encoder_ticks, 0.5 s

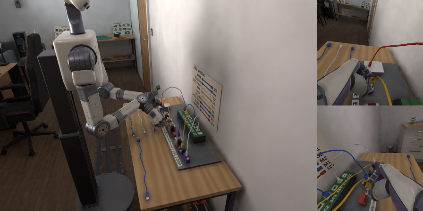R joints 0 5 -37 99 -51 -89 141, 487 -150 132, 71 1 -71, 1 -100 0, 4, tips 14 33 124, 16 60 125, 7 45 63, -11 43 56, -22 42 51. L joints 7 1 -32 84 -45 -87 155, 524 165 86, 71 5 -70, 21 -97 15, 4, tips 10 -33 123, 17 -59 125, 6 -45 63, -10 -43 56, -22 -42 51. Torso joints 886. Base. Camera 214 -1188 850, 18 86 -48, 97 -22 -4
2044,2104,1624,3179,1464,1040,3647,4,14,33,124,16,60,125,7,45,63,-11,43,56,-22,42,51,2123,2057,1681,3008,1533,1056,3809,4,10,-33,123,17,-59,125,6,-45,63,-10,-43,56,-22,-42,51,886,0,0,2048

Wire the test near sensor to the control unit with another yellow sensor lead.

2044,2104,1624,3179,1463,1040,3647,0,16,44,121,18,50,122,7,45,63,-10,43,56,-21,41,51,2132,2044,1674,2973,1506,1045,3833,0,13,-43,121,18,-49,121,6,-45,63,-11,-43,56,-21,-41,51,886,0,0,2048
